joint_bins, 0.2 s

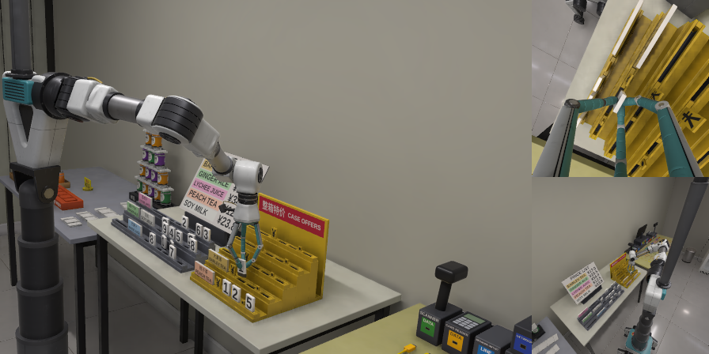R joints 66 94 -99 112 78 -60 36, 340 -577 107, -1 0 -100, 97 -26 -1, 4, tips 0 -12 199, 5 4 198, -4 4 198. Torso joints 528. Base. Camera -898 -1525 774, 79 56 -24, 59 -80 6

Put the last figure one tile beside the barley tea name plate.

128 129 128 118 150 135 106 0 128 128 128 128 128 128 128 128 128 128 128 128 128
